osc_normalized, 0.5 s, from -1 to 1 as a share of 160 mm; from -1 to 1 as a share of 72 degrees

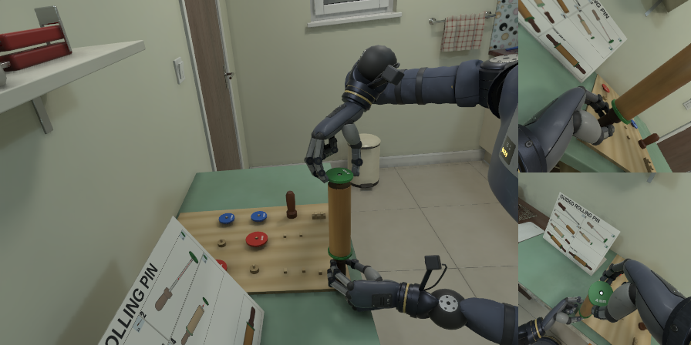R 439 11 295, -8 27 -96, 95 31 0, 49, tips 15 12 125, 23 75 126, 7 75 125, -10 41 59, -21 41 53. L 436 18 62, 56 -82 -5, -83 -56 -2, 18, tips 15 -28 124, 24 -61 125, 6 -62 125, -10 -43 56, -22 -42 50. Base. Camera 447 639 629, 21 -87 -45, -98 -17 -11

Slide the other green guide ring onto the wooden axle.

[0.001, 0.001, -0.057, 0.015, 0.010, 0.000, 0.30, 0.000, 0.000, 0.000, 0.000, 0.000, 0.000, 0.000, 0.000, 0.000, 0.000, 0.000, 0.000, 0.000, 0.000, 0.000, 0.000, 0.000, 0.000, 0.000, 0.000, 0.000, 0.93, 0.000, 0.000, 0.000, 0.000, 0.000, 0.000, 0.000, 0.000, 0.000, 0.000, 0.000, 0.000, 0.000, 0.000, 0.000, 0.000, 0.000, 0.000]
